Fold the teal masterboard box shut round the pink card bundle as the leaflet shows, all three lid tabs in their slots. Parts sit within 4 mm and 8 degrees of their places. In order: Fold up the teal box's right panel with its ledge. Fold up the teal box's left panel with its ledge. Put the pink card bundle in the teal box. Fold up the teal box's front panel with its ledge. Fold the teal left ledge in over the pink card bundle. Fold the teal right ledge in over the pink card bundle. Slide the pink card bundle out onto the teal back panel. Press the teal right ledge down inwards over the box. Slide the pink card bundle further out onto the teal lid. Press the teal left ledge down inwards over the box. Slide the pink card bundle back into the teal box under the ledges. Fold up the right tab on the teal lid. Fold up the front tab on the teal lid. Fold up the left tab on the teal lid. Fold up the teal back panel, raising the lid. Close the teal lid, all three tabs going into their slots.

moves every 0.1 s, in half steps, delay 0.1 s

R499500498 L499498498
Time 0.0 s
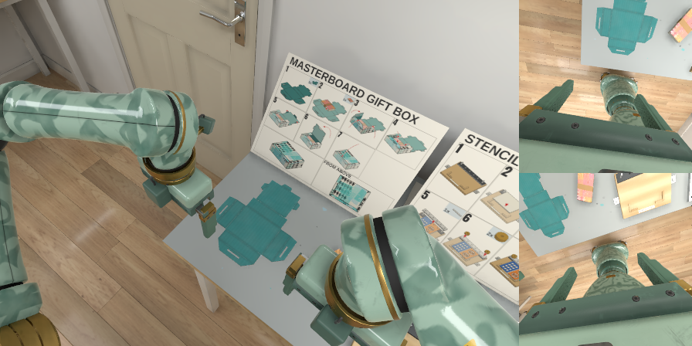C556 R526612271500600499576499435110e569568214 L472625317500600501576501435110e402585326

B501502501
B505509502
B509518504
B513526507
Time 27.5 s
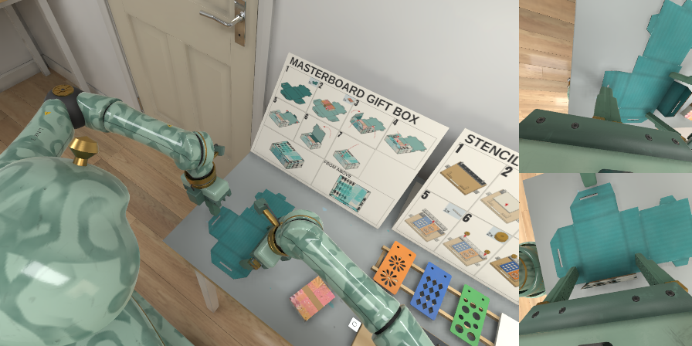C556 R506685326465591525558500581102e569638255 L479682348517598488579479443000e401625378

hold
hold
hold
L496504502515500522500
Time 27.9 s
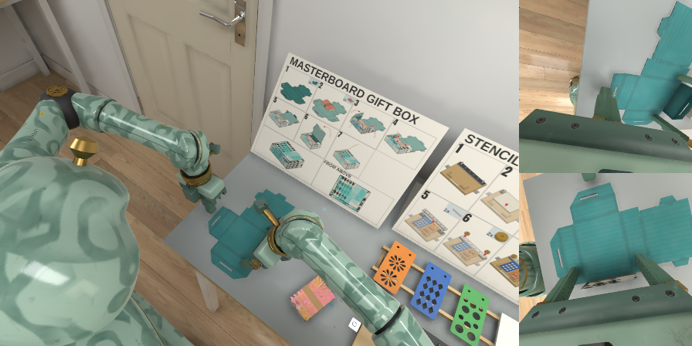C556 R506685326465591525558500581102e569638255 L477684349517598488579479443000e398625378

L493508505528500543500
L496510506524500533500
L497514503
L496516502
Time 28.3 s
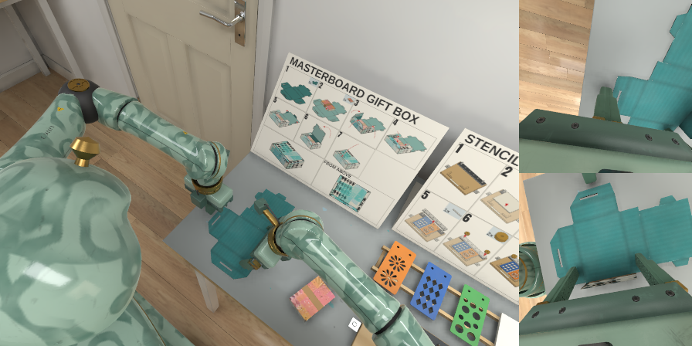C556 R506685326465590525558500581102e569638255 L476685350498600502581503442000e411619378

L500512500
hold
hold
L502504495
L504502490
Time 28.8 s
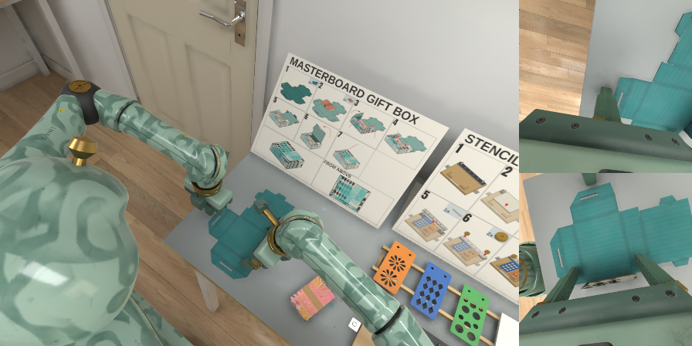C556 R506685326465591524558500581102e569638255 L475687350498600502581503442000e411620377

L509500485
L512500487
L509500494
hold
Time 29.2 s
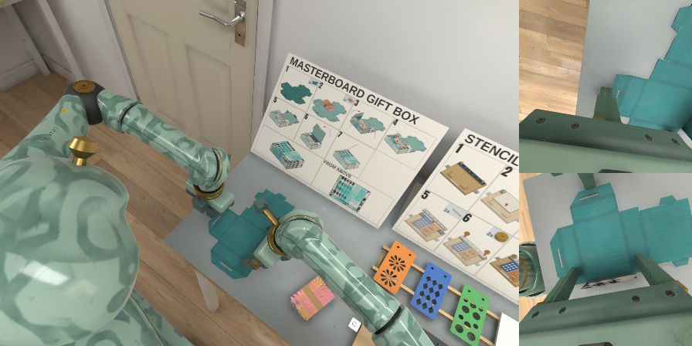C556 R506685326466591524558500581102e569638255 L476687348497600503581504442000e413620377

L507498495
L507494495496502495500
L509490494490502487500
L509488494485500480500
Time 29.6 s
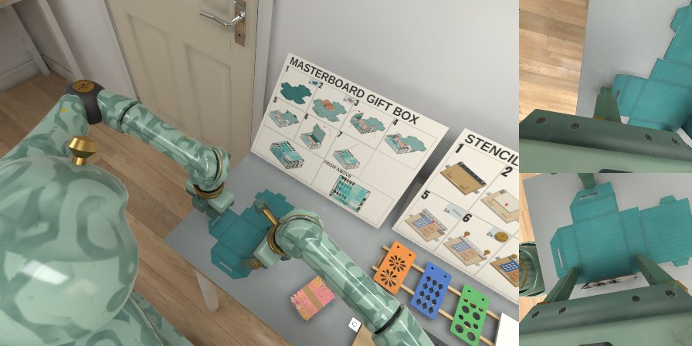C556 R506685326466591524558500581102e569638255 L477686348498600502581502441000e413620377

L509486494482500477500
L507486495482500477500
L509488494484500476500
L510488494485500478500
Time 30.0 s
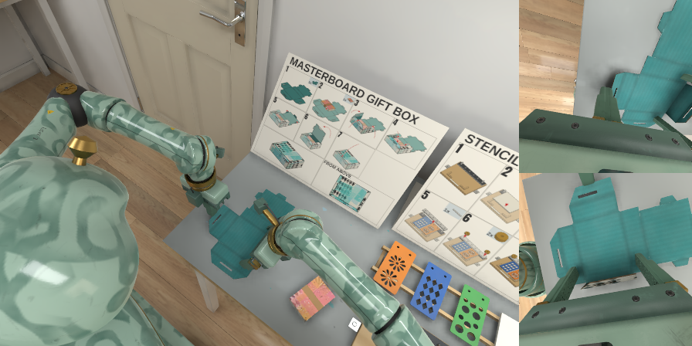C556 R506685326466591524558500581102e569638255 L478683347516598489580481442000e401624378

L510490494486500482500
L510492494491500489500
L515496489498500496500
L516498487505500507500
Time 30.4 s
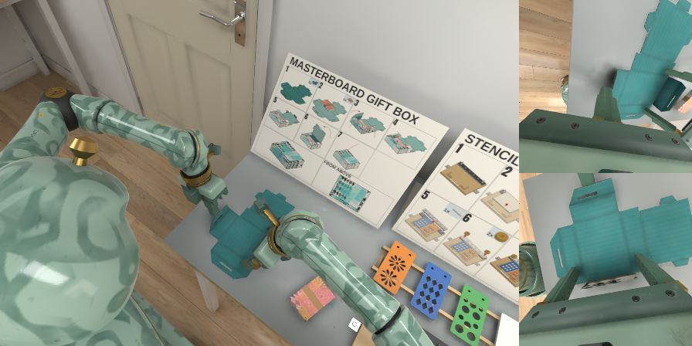C556 R506685326465591524558500581102e569638255 L480681346524596483577471444000e398626377

L501502497507500512500
L485504511506500510500
L475510519505500507500
L474514521
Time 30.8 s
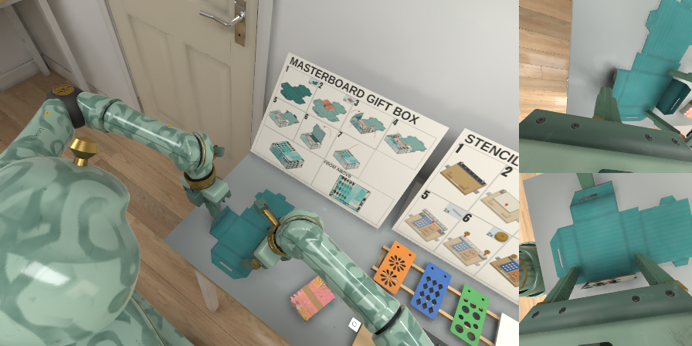C556 R506685326465591525558500581102e569638255 L478682347517598488579479443000e401624378

L484510513
L493502505
hold
hold
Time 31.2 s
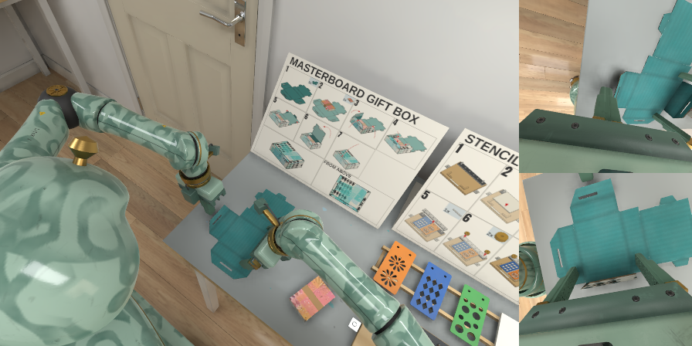C556 R506685326465591525558500581102e569638255 L476684349517598488579479443000e398625378

L507508501
L513516501e513518499
L516514498501502502500
L517506493503502503500
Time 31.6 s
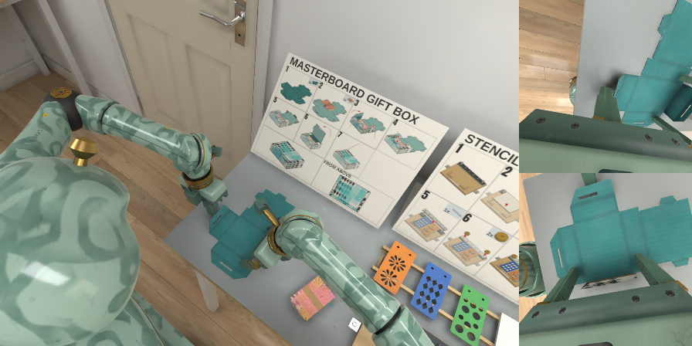C556 R506685326465591524558500581102e569638255 L478686349517598488579480443000e400626378

L515502489509500511500
L513502490514500518500
L512504493515500522500
L509504494515500520500
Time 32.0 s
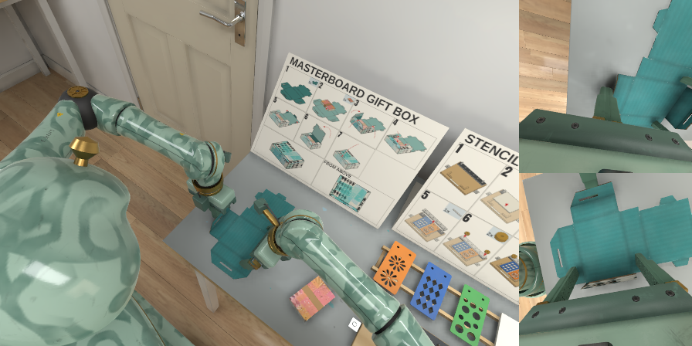C556 R506685326465591524558500581102e569638255 L481686347507600495580491441000e409625378

L507502495510500513500
L509502494505500507500
hold
L507500495
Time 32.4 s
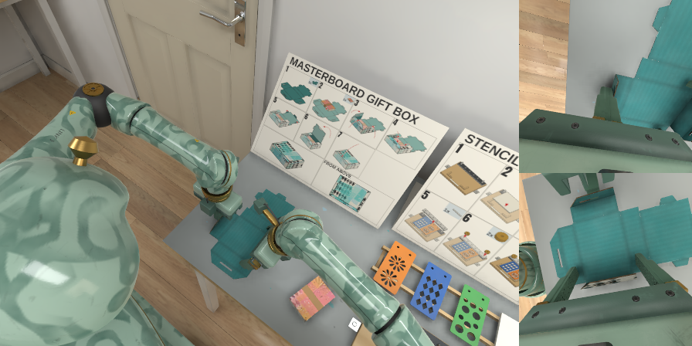C556 R506685326466591524558500581102e569638255 L482686346498600502581503441000e418621376

L507496495497500497500
L507490495495500493500
L509486494492500490500
L510484494490500487500
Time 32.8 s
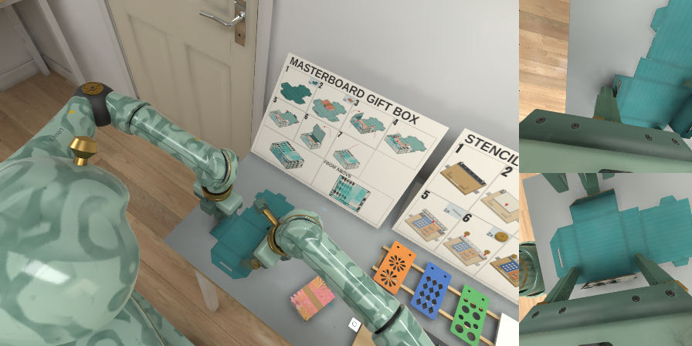C556 R506685326466591524558500581102e569638255 L482685346499600501581501441000e418620376

L513486490486500482500
L516486487484500476500
L522492485481500473500
L527498481478500472500
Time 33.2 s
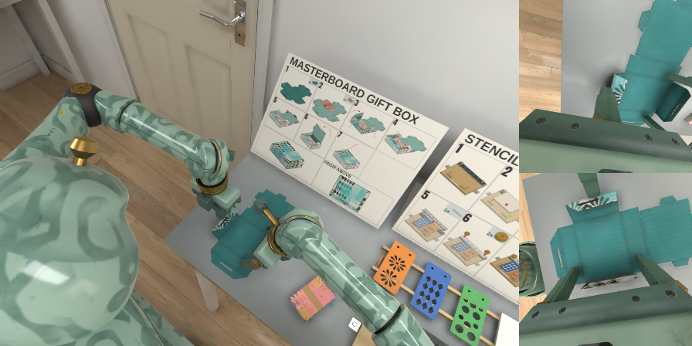C556 R506685326466591524558500581102e569638255 L484681344512599492580485442000e412622377

L530506477477500470500
L531516476478500472500
L530524479480500473500
L525528481483500479500
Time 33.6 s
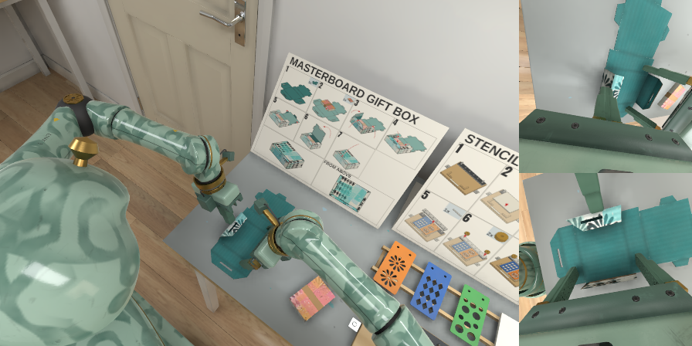C556 R506685326465591525558500581102e569638255 L491681340532592477574460446000e405630377

L518522486487500484500
L515510489491500489500
L510506494
L507504495
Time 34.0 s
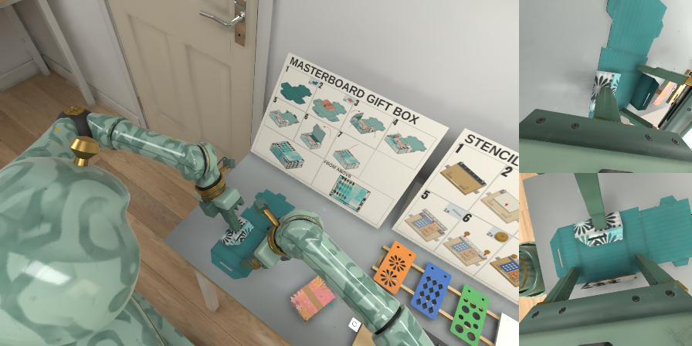C556 R506685326465591524558500581102e569638255 L494685337541586470569449449000e402638375

hold
hold
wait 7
R500500500 L493492505503500503500
R502486499 L485482511506500510500
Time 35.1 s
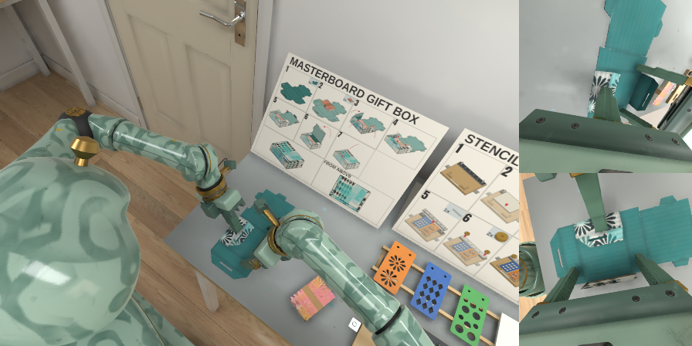C556 R506685326465591524558500581102e569638256 L494685337541586470569449449000e403638375

R510462494 L473472519511500517500
R517444484 L464464523515500520500
R524438479 L459460527515500520500
R530440479498504501500 L459460527513504516500
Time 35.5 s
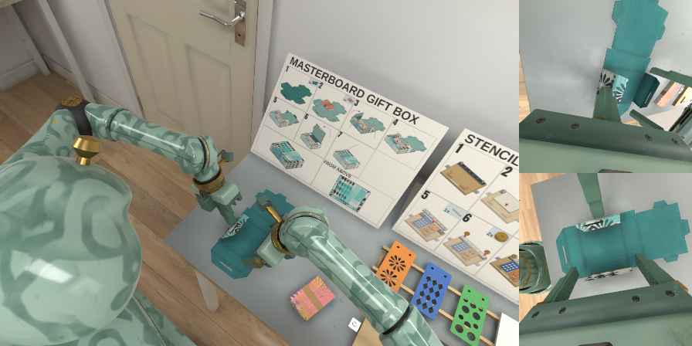C556 R508677324466591525558500581102e572631253 L488679341531592478575462445000e403628377

R537454480492526501500 L471472518513524505500
R542472481487550499500 L485484506515546494500
R543482478485560500500 L493492499515556489500
R543486474483562500470 L495494498516558487500
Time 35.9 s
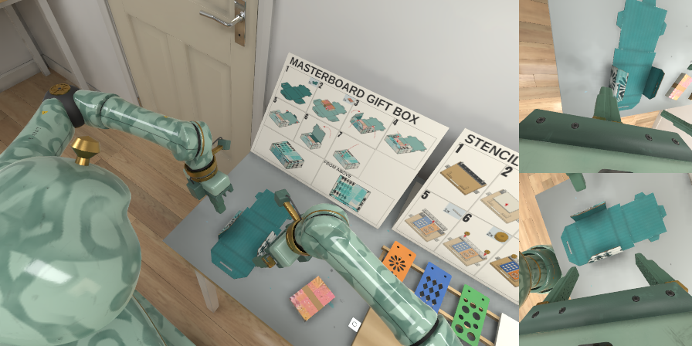C556 R517669320472592527576504565102e575623246 L483673344526595481561469427000e401625378

R541490468483564500500 L495494498516558487500
R539492464482564499500 L493494499516558487500
R536496461482564499500 L492494497516558487500
R533498459483562500500 L492494497514558488500
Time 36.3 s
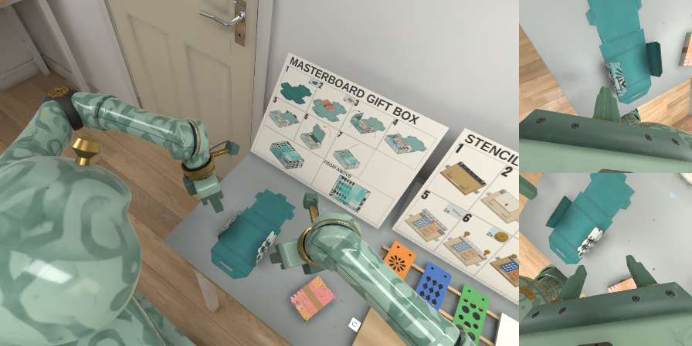C556 R524667314483595526595509529072e576618241 L482672344527595482527474407000e399626378

R532500457483562500500 L495494498514556488500
R531502455483564500500 L495496498516556487500
R531506455483564500500 L495494498516558487500e496518495
R529510456483562500500 L492494497516558487500
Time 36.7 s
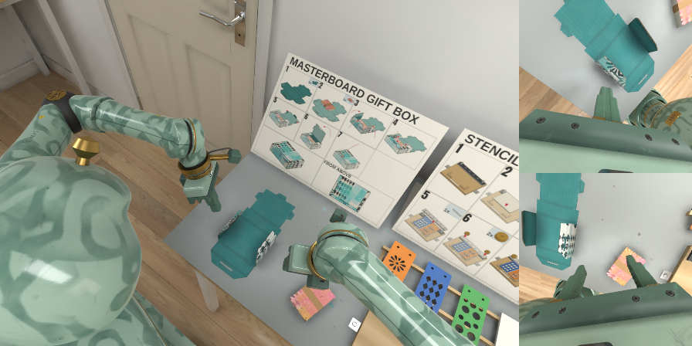C556 R532667304494598518596510476072e577612234 L481671344528594481479486403000e398629377

R524520462481562501500 L494496496514558488500
R519532468480564499500 L496500495515554489500
R513542479482564499500 L501500497510534492500
R505544487485558500500
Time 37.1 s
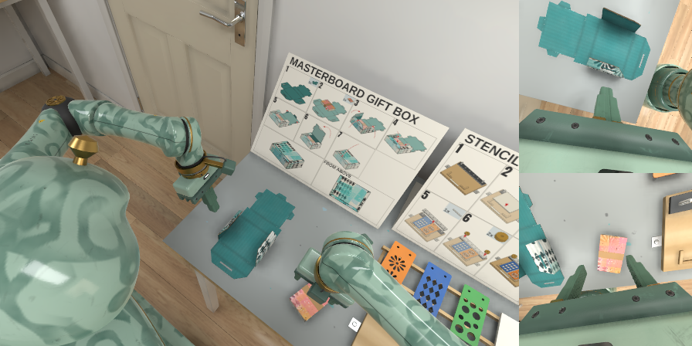C556 R537672296500600506575504434072e577611233 L480670343528594480442499418000e397632376

R501528493489538500500
R499510498 L497500499
hold
hold
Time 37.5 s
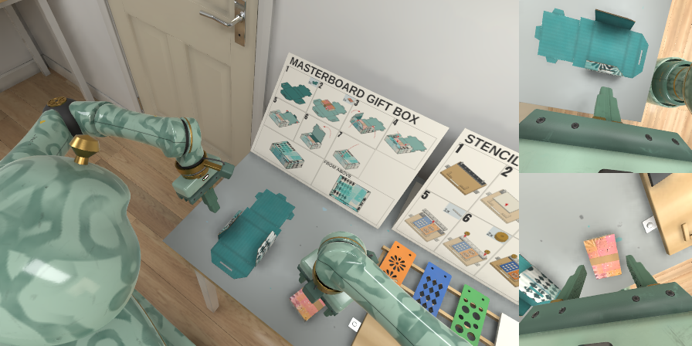C556 R538677295500600500558499419072e577611236 L480670343528594480441500419000e397632376

L500500500
hold
R499510498
R499528498
R500538500
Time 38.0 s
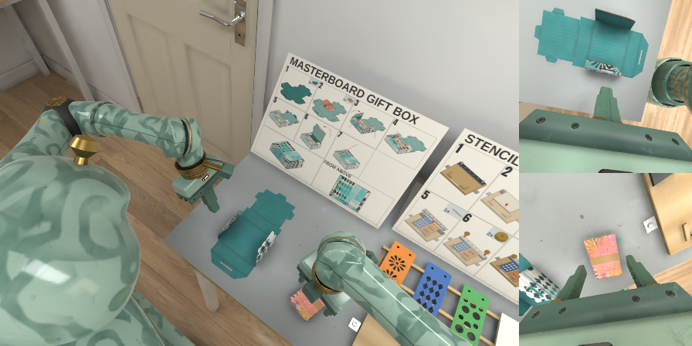C556 R537678295500600500558500419072e577612236 L480671343528594480441500419000e397632376

R500536500
R500526500
R499514498
R498506501
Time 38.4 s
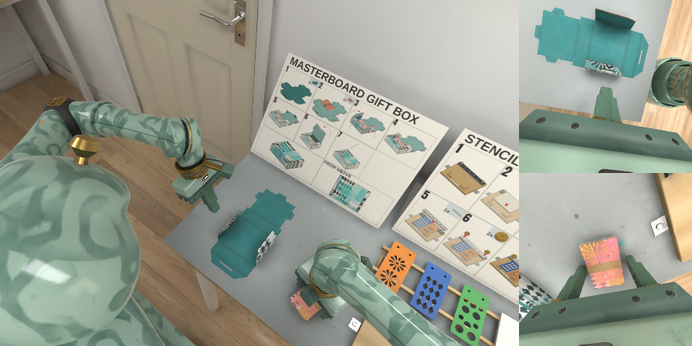C556 R538686295500600500558499419072e577616237 L480671343528594480441500419000e397632376

hold
hold
R499498498500500500473
hold
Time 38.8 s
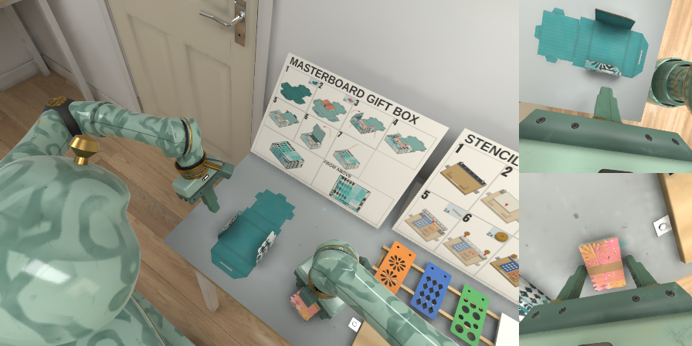C556 R537686296500600500558500419072e577617237 L480671343528594480441500419000e397632376

hold
hold
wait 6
R499486498
R497472499500496500500
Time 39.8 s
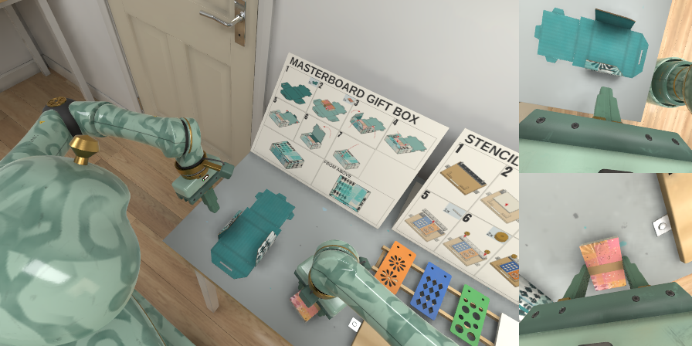C556 R537686295500600500558500419057e577616237 L480671343528594480441500419000e397632376

R498452501500474500500
R498436501500450500500
R491430504500438500500
R479436506500436500500
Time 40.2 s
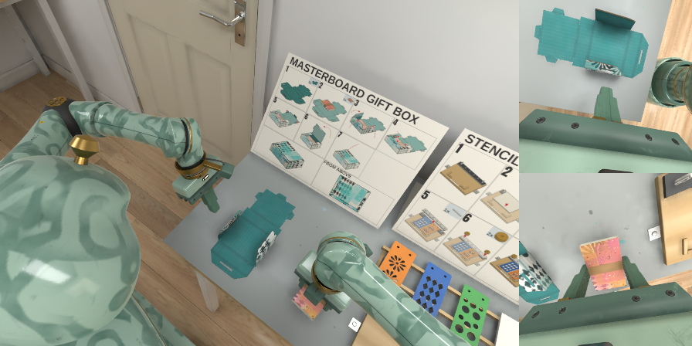C556 R537675296500600501576500435057e577612236 L480671343528594480441500419000e397632376

R461458516499436498500
R445478525497436499500
R437492530498436501500
R435498531500436500500
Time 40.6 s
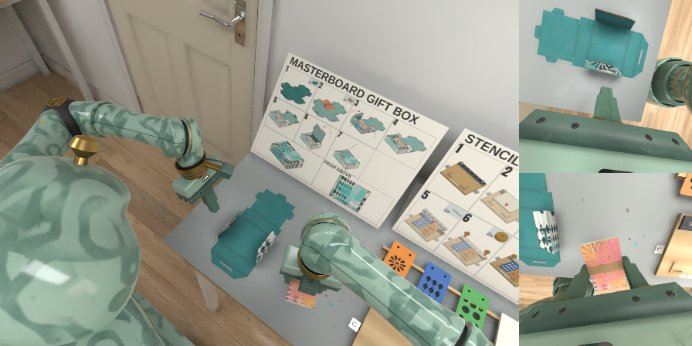C556 R528667300501600500597499477057e576608243 L480671343528594480441500419000e397632376

R434500529500436500500
R434500529500436500500
R432498530501436502500
R432500530501436502500e468522569
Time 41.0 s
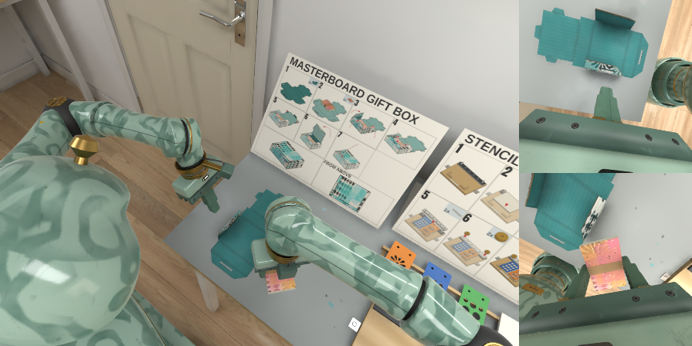C556 R514667306501600500597499525057e571609259 L480671343528594480441500419000e397632376

R434500529500436500500e463524569
R434500529500436500500
R434500529500436500500
R436504528500440500500
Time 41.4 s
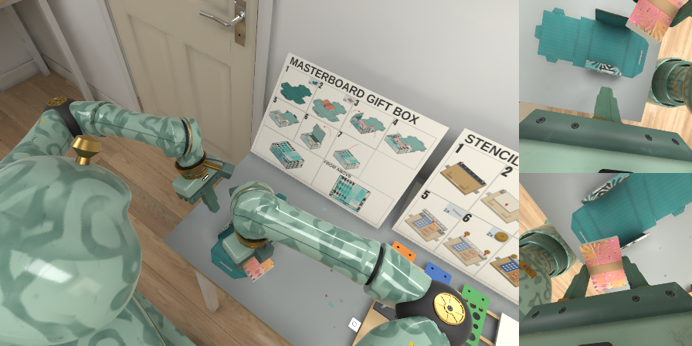C556 R499668313501600499571500571057e561614277 L480671343528594480441500419000e397632376

R447520524503462501500
R459536517
R480528508
R494510500500502500500
